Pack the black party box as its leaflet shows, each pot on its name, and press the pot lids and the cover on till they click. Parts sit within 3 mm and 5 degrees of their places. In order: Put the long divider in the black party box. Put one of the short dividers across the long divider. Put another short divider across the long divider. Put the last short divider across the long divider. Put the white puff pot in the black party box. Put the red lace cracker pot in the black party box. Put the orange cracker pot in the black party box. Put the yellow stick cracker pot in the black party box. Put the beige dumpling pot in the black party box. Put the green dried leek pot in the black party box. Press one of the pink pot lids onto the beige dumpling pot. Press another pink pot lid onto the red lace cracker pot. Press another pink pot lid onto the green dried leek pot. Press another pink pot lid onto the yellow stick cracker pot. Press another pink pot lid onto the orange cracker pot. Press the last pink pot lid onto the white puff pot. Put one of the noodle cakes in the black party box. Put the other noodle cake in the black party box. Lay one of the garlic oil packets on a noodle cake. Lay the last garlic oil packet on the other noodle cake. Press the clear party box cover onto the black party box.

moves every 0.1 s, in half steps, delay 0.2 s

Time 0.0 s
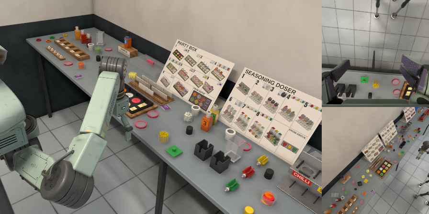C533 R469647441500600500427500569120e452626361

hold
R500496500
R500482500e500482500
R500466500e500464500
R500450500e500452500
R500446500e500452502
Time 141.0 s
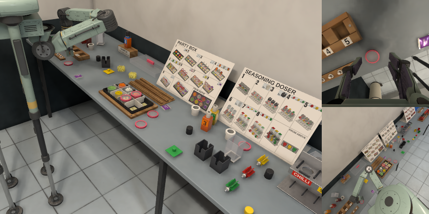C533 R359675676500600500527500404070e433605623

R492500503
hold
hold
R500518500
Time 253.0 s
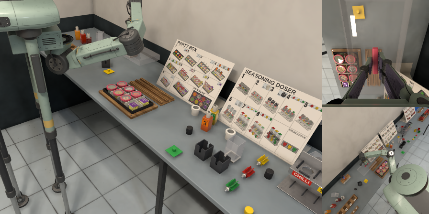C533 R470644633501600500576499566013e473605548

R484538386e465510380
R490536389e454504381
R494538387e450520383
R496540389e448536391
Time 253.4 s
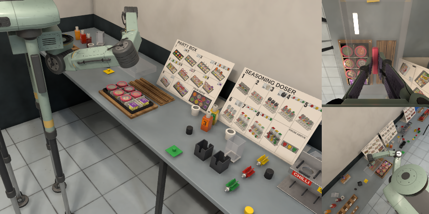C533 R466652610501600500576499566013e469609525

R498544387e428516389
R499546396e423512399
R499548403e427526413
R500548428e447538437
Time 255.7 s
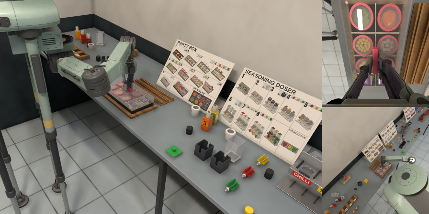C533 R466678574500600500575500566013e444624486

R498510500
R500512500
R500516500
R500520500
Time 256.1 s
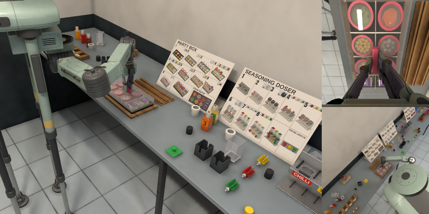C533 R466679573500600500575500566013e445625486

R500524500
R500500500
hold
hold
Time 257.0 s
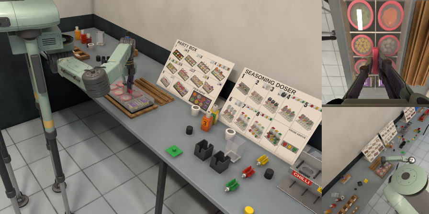C533 R466680573500600500575500566013e444625486

hold
hold
hold
hold
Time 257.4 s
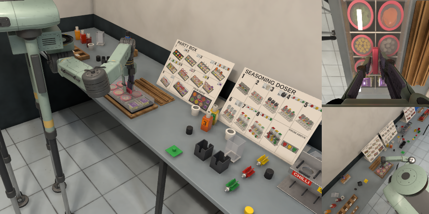C533 R466680573500600500575500566025e444625486

R500492500500500500514
R500472500
R500448500500500500540
R500422500500500502540
R500410500
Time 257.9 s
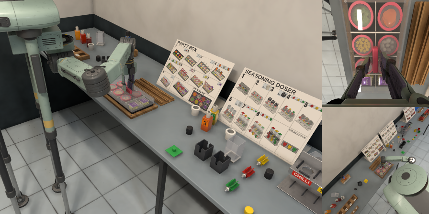C533 R466677573500600500575500566030e444624486

R500404500
R498414500
R500436500e493460507
R500458500e490462505
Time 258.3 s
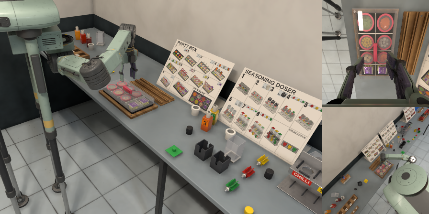C533 R466659573500600500575500566063e444615487

R500482500e492474503
Re496490502
hold
hold
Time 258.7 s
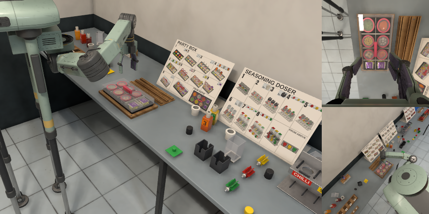C533 R466650573500600500575500566070e442608488

hold
hold
hold
hold
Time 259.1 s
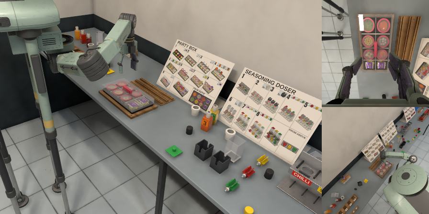C533 R466650573500600500575500566070e442608488

hold
hold
hold
hold
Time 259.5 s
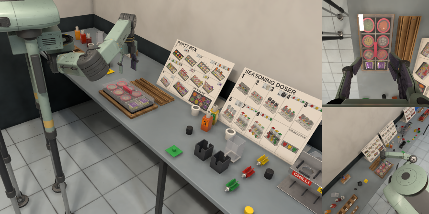C533 R466650573500600500575500566070e442608488

hold
hold
hold
hold
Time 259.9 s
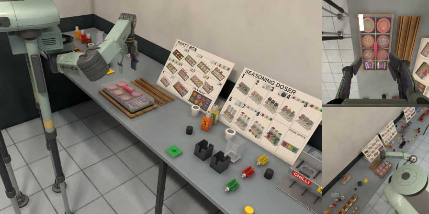C533 R466650573500600500575500566070e442608488

done
